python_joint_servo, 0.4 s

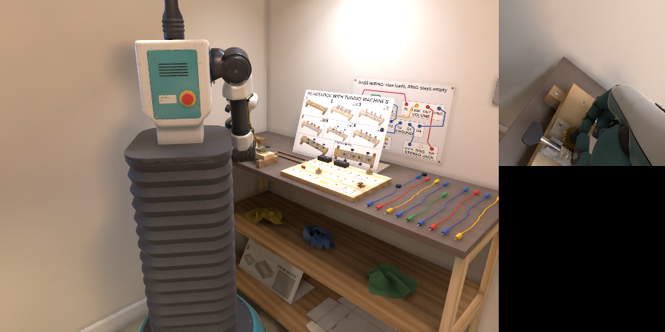R joints 14 4 114 25 -94 -26, 468 -185 69, 0 0 -100, 82 58 0, 0, tips 17 39 103, 20 52 105, 6 43 72, -10 40 64, -22 39 57. Torso joints 394. Base. Camera -1119 -124 510, 93 -8 -35, -9 -100 -2
arm.servo_j([0.242, 0.076, 1.989, 0.429, -1.645, -0.453])
arm.gripper.move(0.000)
arm.move_thumb(0.017, 0.039, 0.103)
arm.move_index(0.020, 0.052, 0.105)
arm.move_middle(0.006, 0.043, 0.072)
arm.move_ring(-0.010, 0.040, 0.064)
arm.move_little(-0.022, 0.039, 0.057)
torso.move(0.394)
base.move(0.000, 0.000, 0.000)

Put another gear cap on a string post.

arm.servo_j([0.285, 0.118, 1.993, 0.345, -1.637, -0.251])
arm.gripper.move(0.015)
arm.move_thumb(0.018, 0.026, 0.108)
arm.move_index(0.018, 0.067, 0.108)
arm.move_middle(0.006, 0.043, 0.074)
arm.move_ring(-0.010, 0.040, 0.065)
arm.move_little(-0.022, 0.039, 0.059)
